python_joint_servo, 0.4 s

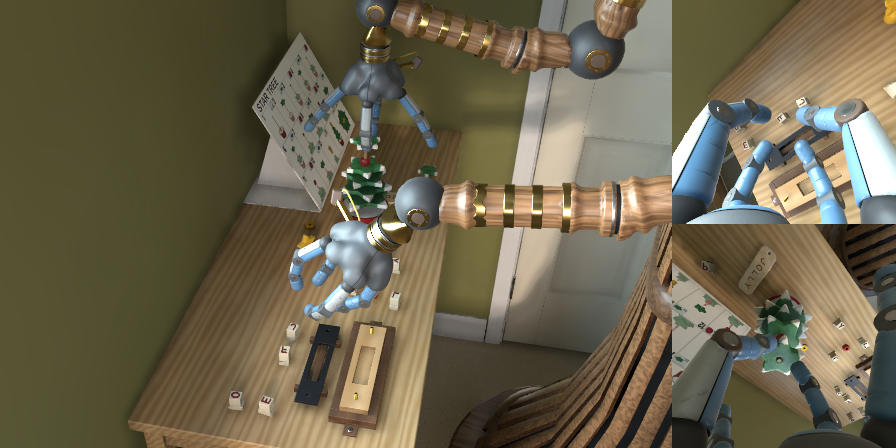R joints -18 8 0 97 0 -103 -85, 577 -79 239, 2 1 -100, -23 97 0, 33, tips 0 -26 179, 131 0 169, 0 27 179, -132 0 169. L joints 14 -24 -2 107 0 -46 95, 508 319 151, 60 11 -79, 27 -96 7, 51, tips 0 35 179, 35 0 179, 0 -35 179, -35 0 179. Torso joints 716. Base. Camera 68 1177 1034, 34 -72 -60, -91 -42 0
right.servo_j([-0.316, 0.142, -0.001, 1.689, -0.002, -1.806, -1.481])
right.gripper.move(0.033)
right.move_thumb(0.000, -0.026, 0.179)
right.move_index(0.131, 0.000, 0.169)
right.move_middle(0.000, 0.027, 0.179)
right.move_ring(-0.132, 0.000, 0.169)
left.servo_j([0.243, -0.417, -0.037, 1.866, 0.006, -0.796, 1.652])
left.gripper.move(0.051)
left.move_thumb(0.000, 0.035, 0.179)
left.move_index(0.035, 0.000, 0.179)
left.move_middle(0.000, -0.035, 0.179)
left.move_ring(-0.035, 0.000, 0.179)
torso.move(0.716)
base.move(0.000, 0.000, 0.000)

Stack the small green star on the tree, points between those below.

right.servo_j([-0.314, 0.133, -0.004, 1.624, -0.001, -1.732, -1.480])
right.gripper.move(0.018)
right.move_thumb(0.000, -0.023, 0.178)
right.move_middle(-0.001, 0.024, 0.178)
